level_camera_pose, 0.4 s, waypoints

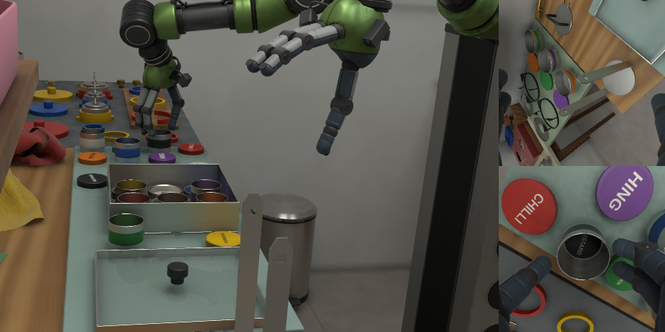R -168 387 1485, 0 100 0, -60 0 -80, 56, tips 0 -37 146, 12 36 147, -12 36 147. L 67 170 791, -54 72 -43, 57 69 44, 126, tips 0 75 145, 12 -74 147, -12 -74 147. Base. Camera 457, 2 30 95, 100 -7 0
R458597621500600500440500420056t500500500i500500500m500500500 L517543448446572457557569544126t500500500i500500500m500500500 B500500500

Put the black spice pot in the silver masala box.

R458600621499600500440500420056i500501500m500501500
